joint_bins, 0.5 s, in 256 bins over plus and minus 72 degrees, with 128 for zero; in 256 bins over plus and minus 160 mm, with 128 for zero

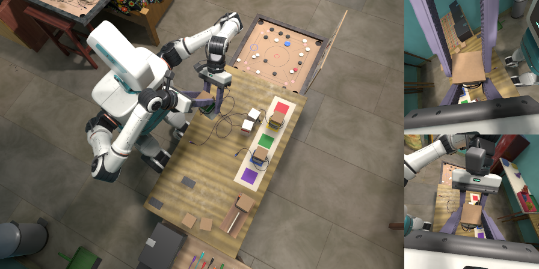R joints 125 19 -68 91 -65 75 -8, 372 109 464, 24 66 -71, 95 -2 30, 56. L joints 120 52 -71 106 -58 89 -27, 396 123 388, 26 -50 -83, -96 0 -30, 52. Torso joints 333. Base. Camera 719 -214 1416, -26 20 -95, 77 64 -7

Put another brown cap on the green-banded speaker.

127 128 127 129 127 127 128 108 128 128 128 128 128 128 128 83 128 128 128 128
